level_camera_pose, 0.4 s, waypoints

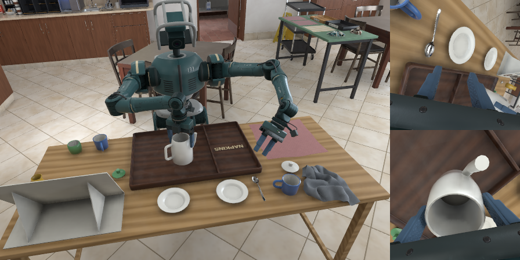R -88 705 953, 1 100 0, 92 -1 -40, 93. L 256 708 879, -54 76 -36, -74 -63 -22, 46. Base. Camera 863, -2 56 83, 100 4 0
R478676488501600500592499460093 L564677470446576464426437478046 B500500500

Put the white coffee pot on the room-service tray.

R487677487502600500581499441085 L563682467442571460441430460030
